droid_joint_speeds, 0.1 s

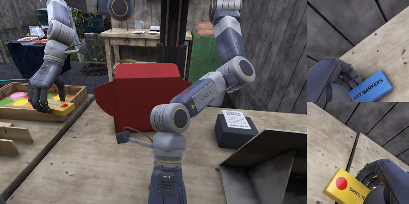R joints 78 97 -113 113 52 -42 62, 457 -328 143, 0 0 -100, 100 -9 0, 50, tips 15 16 124, 21 80 125, 4 80 125, -13 80 122, -28 78 109. L joints 3 56 -60 42 18 -55 50, 684 64 17, 0 0 -100, -99 -12 0, 40, tips 15 -17 125, 21 -72 126, 4 -72 126, -12 -72 122, -28 -90 109. Torso joints 589. Base. Camera 890 87 445, -86 -16 -49, -20 98 2

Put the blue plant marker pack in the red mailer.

[0.00, 0.00, 0.00, 0.00, 0.00, 0.00, 0.00, 0.64, 0.000, 0.000, 0.000, 0.000, 0.000, 0.000, 0.000, 0.000, 0.000, 0.000, 0.000, 0.000, 0.000, 0.000, 0.000, 0.00, 0.00, 0.00, 0.00, 0.00, 0.00, 0.00, 0.76, 0.000, 0.011, 0.001, 0.000, 0.000, 0.000, 0.000, 0.000, 0.000, 0.000, 0.021, 0.000, 0.000, 0.000, 0.000, 0.000, 0.000, 0.000, 0.00]
